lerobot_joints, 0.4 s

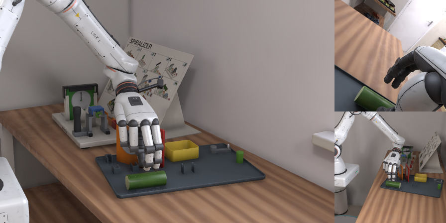R joints -22 24 111 -71 92 113, 523 2 899, -3 -21 -98, -9 -97 21, 55, tips 21 29 177, 34 105 178, 9 105 178, -14 57 93, -30 56 85. Torso joints 497. Base. Camera -23 -1246 1450, 42 86 -29, 90 -43 2
{"j1.pos": -22.0, "j2.pos": 24.3, "j3.pos": 111.3, "j4.pos": -70.5, "j5.pos": 92.1, "j6.pos": 112.8, "grip.pos": 40, "thumb_x.pos": 20.9, "thumb_y.pos": 28.5, "thumb_z.pos": 176.7, "index_x.pos": 34.0, "index_y.pos": 104.5, "index_z.pos": 178.1, "middle_x.pos": 8.8, "middle_y.pos": 104.7, "middle_z.pos": 177.5, "ring_x.pos": -13.9, "ring_y.pos": 57.3, "ring_z.pos": 93.3, "little_x.pos": -30.1, "little_y.pos": 55.6, "little_z.pos": 84.6, "t1.pos": 496.8, "forward.pos": 0.0, "left.pos": 0.0, "turn_left.pos": 0.0}

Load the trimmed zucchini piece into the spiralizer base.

{"j1.pos": -22.1, "j2.pos": 24.6, "j3.pos": 111.4, "j4.pos": -70.5, "j5.pos": 91.8, "j6.pos": 113.3, "grip.pos": 40, "thumb_x.pos": 21.0, "thumb_y.pos": 28.3, "thumb_z.pos": 176.7, "index_x.pos": 33.9, "index_y.pos": 104.6, "index_z.pos": 178.1, "middle_x.pos": 8.8, "middle_y.pos": 104.7, "middle_z.pos": 177.5, "ring_x.pos": -13.9, "ring_y.pos": 57.3, "ring_z.pos": 93.5, "little_x.pos": -30.4, "little_y.pos": 55.6, "little_z.pos": 84.0, "t1.pos": 496.8, "forward.pos": 0.0, "left.pos": -0.1, "turn_left.pos": 0.0}
